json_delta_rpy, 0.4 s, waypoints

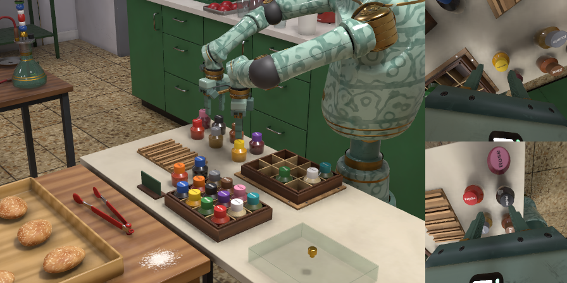R 516 -150 106, -1 0 -100, -67 -75 0, 54. L 416 50 111, 0 0 -100, 0 -100 0, 54. Base. Camera 298 1924 916, 10 -91 -41, -99 -11 0

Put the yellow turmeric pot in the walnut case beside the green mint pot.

{"right": {"position": {"x": -0.3, "y": 0.3, "z": 0.4}, "rotation": {"roll": -0.1, "pitch": 0.0, "yaw": 0.0}}, "left": {"position": {"x": -0.2, "y": 0.2, "z": 0.1}, "rotation": {"roll": 0.0, "pitch": -0.1, "yaw": 0.0}}, "base": {"forward": -2.3, "left": 12.0, "turn_left": -3.9}}
